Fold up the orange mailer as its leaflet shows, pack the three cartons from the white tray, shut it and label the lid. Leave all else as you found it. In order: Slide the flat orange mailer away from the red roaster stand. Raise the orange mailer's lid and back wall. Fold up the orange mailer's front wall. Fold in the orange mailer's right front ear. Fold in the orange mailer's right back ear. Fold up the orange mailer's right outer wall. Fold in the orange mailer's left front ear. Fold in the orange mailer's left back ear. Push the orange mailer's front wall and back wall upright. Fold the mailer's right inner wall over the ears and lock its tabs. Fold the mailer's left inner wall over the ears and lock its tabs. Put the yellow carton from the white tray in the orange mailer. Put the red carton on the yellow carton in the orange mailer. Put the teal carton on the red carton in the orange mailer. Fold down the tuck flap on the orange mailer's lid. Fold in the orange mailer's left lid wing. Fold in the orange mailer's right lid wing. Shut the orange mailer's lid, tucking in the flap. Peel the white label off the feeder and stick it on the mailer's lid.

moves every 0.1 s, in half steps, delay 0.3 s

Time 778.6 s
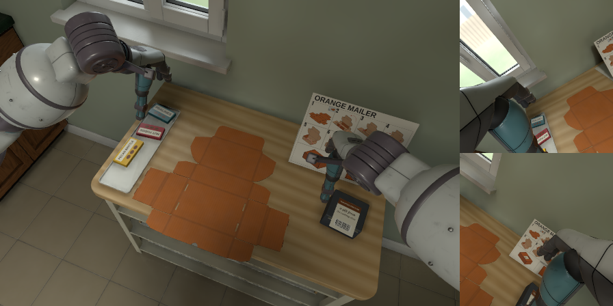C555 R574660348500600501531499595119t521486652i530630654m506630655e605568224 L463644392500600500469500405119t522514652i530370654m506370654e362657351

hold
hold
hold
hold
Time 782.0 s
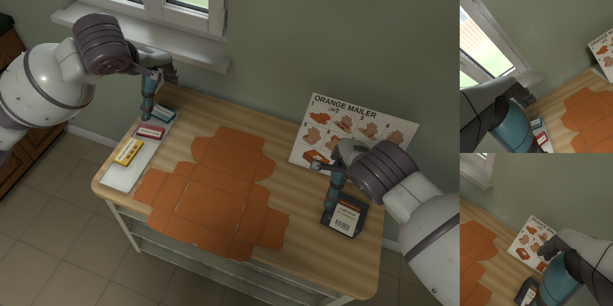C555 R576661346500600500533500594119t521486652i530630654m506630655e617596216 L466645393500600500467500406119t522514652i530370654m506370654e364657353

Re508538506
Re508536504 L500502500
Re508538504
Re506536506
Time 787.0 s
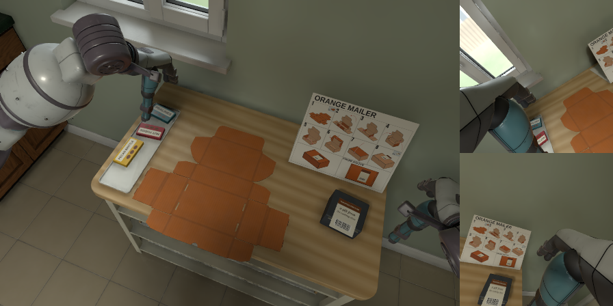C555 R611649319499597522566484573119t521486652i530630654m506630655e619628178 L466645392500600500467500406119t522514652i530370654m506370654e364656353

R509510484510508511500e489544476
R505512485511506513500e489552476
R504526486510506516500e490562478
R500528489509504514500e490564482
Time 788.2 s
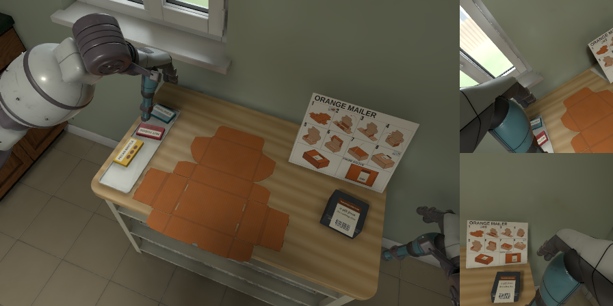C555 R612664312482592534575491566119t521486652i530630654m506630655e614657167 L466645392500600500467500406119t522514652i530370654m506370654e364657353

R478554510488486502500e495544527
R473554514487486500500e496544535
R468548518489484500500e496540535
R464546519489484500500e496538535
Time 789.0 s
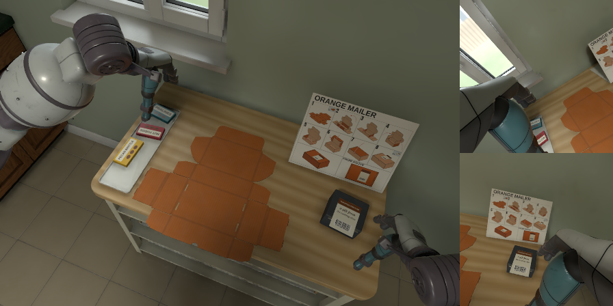C555 R602687316475596513560505580119t521486652i530630654m506630655e612676179 L466645392500600500467500406119t522514652i530370654m506370654e364657353

R456532524491480499500e497524546
R456526524493480498500e497522546
R454522525492480496500e495520546
R454520525492480496500e496516548
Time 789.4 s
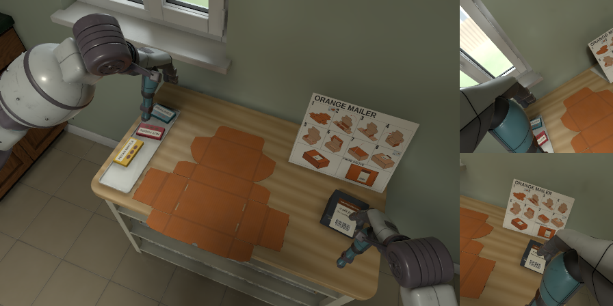C555 R592695321475597502548511587119t521486652i530630654m506630655e611683189 L466645392500600500467500406119t522514652i530370654m506370654e364657353

R456516524494480496500e495512546
R455518522492480496500e497512546
R457512522494480496500e497510546
R459512521494482496500e496508544
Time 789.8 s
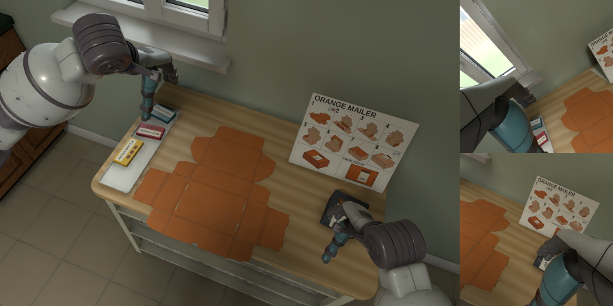C555 R582700326478597493534515593119t521486652i530630654m506630655e610687200 L466645392500600500467500406119t522514652i530370654m506370654e364656353

R460508520494482496500e496504542
R462506518496482495500e496502542
R463506515496484495500e496502537
R465506515496484495500e496500537
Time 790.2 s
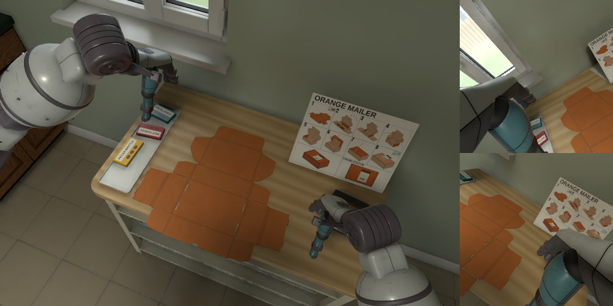C555 R574703329483597486523518596119t521486652i530630654m506630655e609689210 L466645392500600500467500406119t522514652i530370654m506370654e364657353

R471500514496486495500e497496535
R473502514496486495500e497498533
R474502511496486495500e496498531
R476502511496488495500e497496529
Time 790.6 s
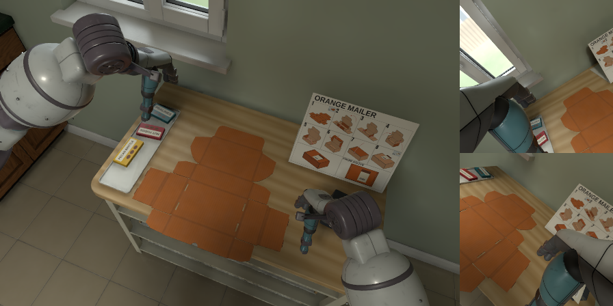C555 R566704333490597480509521597119t521486652i530630654m506630655e608690219 L466645392500600500467500406119t522514652i530370654m506370654e364657353

R480502509497490497500e498496524
R482500509499490496500e499496522
R483500506499492496500e498496520
R485500505499494496500e497498516
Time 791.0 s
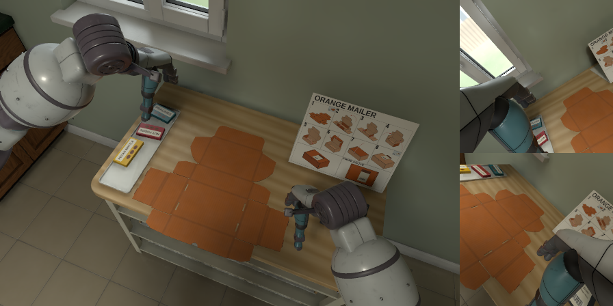C555 R561705336496597476501524597119t521486652i530630654m506630655e607689226 L466645392500600500467500406119t522514652i530370654m506370654e364657353

R489500506499494498500e498498513
R493500505499494498500e500498511
R494500502e499498509
R496498501e499498504
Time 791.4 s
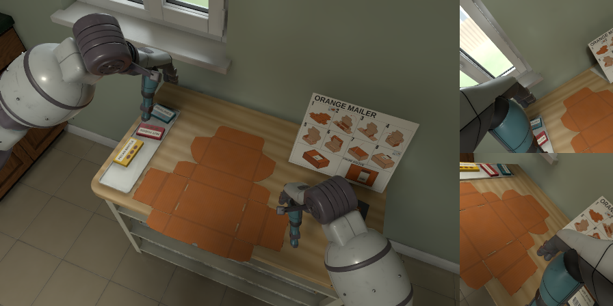C555 R557705337500597475496525597119t521486652i530630654m506630655e607688231 L466645392500600500467500406119t522514652i530370654m506370654e364657353

Re499498503
hold
hold
R500500500 Lt506497501i500497499m500499500
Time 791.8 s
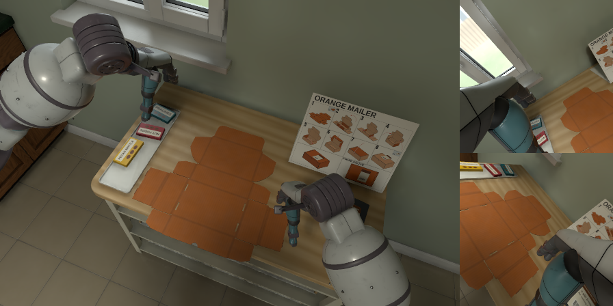C555 R556705337502597475494526597119t521486652i530630654m506630655e607688232 L466645392500600500467500406119t522514652i530370654m506370654e364657353

Lt541471502i502484493m500490499
Lt570435487i505467481m500473494
Lt567402462i507458470m500455482
Lt522391443i505471477m501459479
Lt485418452i503485485m501474483
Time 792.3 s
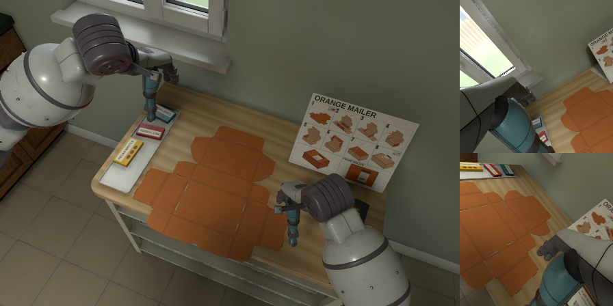C555 R556705337501597475494525597119t521486652i530630654m506630655e607688232 L466645392500600500467500406117t546500655i531361650m506364654e364657353

Li501495494m500487489
Li501499498m500493493
Lt490494497i501496495m500494495
Rt506503501i500503499m500501500 Lm500496496
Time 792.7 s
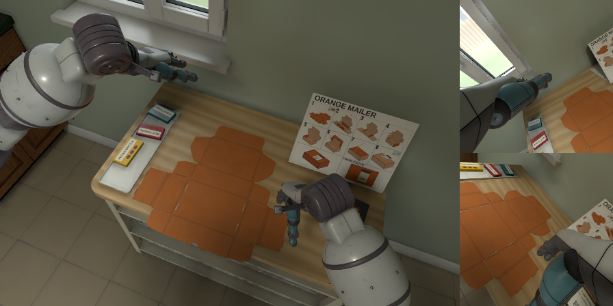C555 R556705337501597475494525597119t521486652i530630654m506630655e607688232 L466645392500600500467500406039t587382597i537328626m506318633e364657353

Rt542529502i502516493m500510499
Rt570565487i505533481m500527494 Li500495495
Rt567598462i507542470m500545482
Rt522609443i505529477m501541479 Li500495494
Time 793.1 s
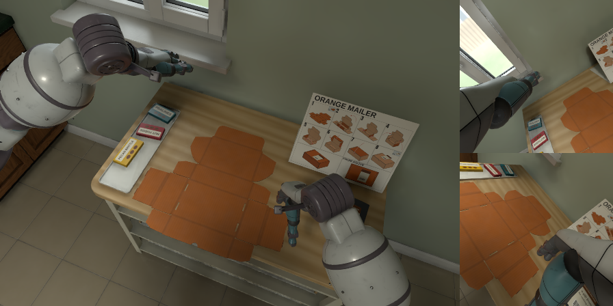C555 R556705337501597475494525597119t525488653i530631653m506631655e607688232 L466645392500600500467500406033t573372592i537328627m506311626e364657353

Rt485582452i503515485m501526483
Ri501505494m501513489
Rt484515492i501501498m500508493 Li500499499
Rt490506497m500506494
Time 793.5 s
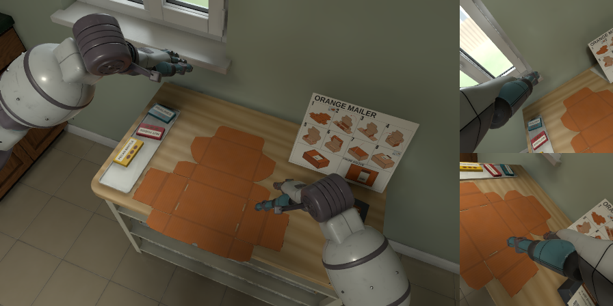C555 R556705337501597475494525597056t600598608i536672627m506678636e607688232 L466645392500600500467500406034t572372592i537325623m506310626e364657353

R503512501i501505494 L495522498498502501500e476494492
R506532504i500506494 L483564493494508502500i500499498e448500478
R509546507 L473592490492510503500i501499498e438522469
R509550507497498499500i500504495 L471602489492512503500
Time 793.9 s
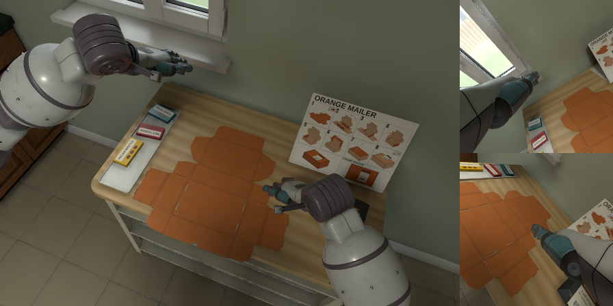C555 R556705337501597475494525597032t575627592i537670628m507689627e607688232 L466646392500600500466500406034t572372592i537325622m506310625e364657353

R512550509i501503495 L473600490493512505500i500499499
R512552509500500500500i501502497 L475602490493512505500i500499499
R513552506i500501498 L474600488492512503500
R511550507 L473600488492510503500i500498498
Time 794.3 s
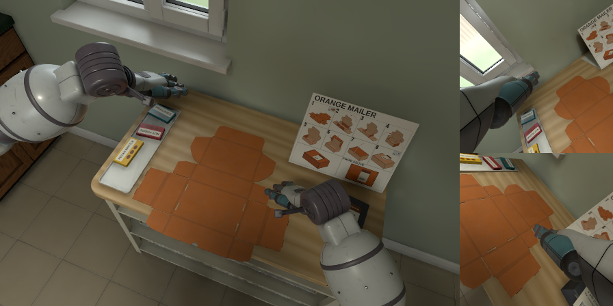C555 R558715339502596473493527596035t572628592i537676622m507689626e606690230 L460665390496600495459494409033t572372592i537327625m506310625e353661347

R509548507 L473600488492510503500
R511550507 L473600488492512503500i500498497
R511546507 L473600490493512505500
R508538504 L475600490493512505500i500498497
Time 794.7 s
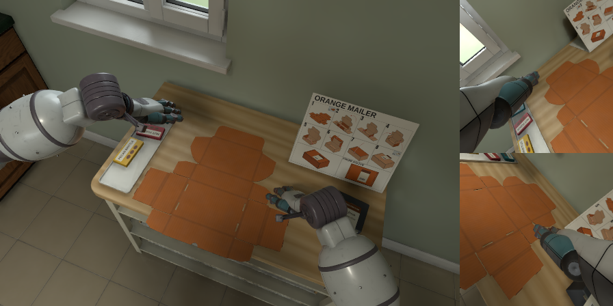C555 R561726341501596473494527596035t572628592i537677619m507689626e605693228 L455687388493599490452488413034t572372592i537325623m506310625e343669339

R503530501 L473600488493510505500
R500520500 L473600488493510505500
R500516500 L473600488492512503500
R500516500 L473600488492512503500
